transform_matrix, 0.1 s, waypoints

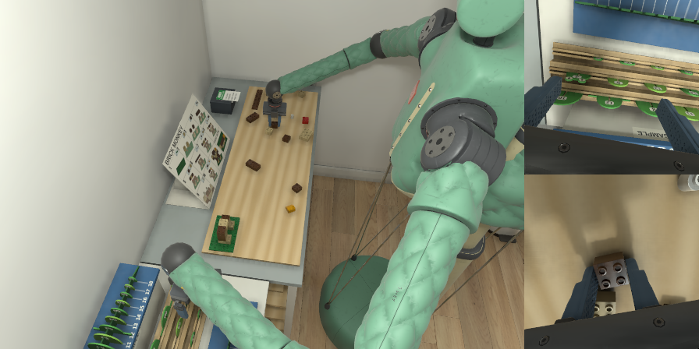R 642 -520 791, 0 0 -100, -99 -14 0, 33. L 670 495 1029, 0 0 -100, 0 100 0, 110. Base. Camera 358 891 2112, 16 -62 -77, -97 -23 -1
right matrix: 0.136 -0.991 -0.003 0.642 -0.991 -0.136 0.001 -0.520 -0.001 0.002 -1.000 0.791; gripper: 0.033
left matrix: -1.000 0.001 -0.002 0.670 0.001 1.000 0.000 0.495 0.002 0.000 -1.000 1.029; gripper: 0.110
base: 0.000 0.000 0.000

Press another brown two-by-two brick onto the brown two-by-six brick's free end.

right matrix: 0.136 -0.991 -0.001 0.642 -0.991 -0.136 0.000 -0.519 0.000 0.001 -1.000 0.792; gripper: 0.000
left matrix: -1.000 0.001 -0.001 0.671 0.001 1.000 0.000 0.495 0.001 0.000 -1.000 1.029
base: 0.000 0.001 0.000
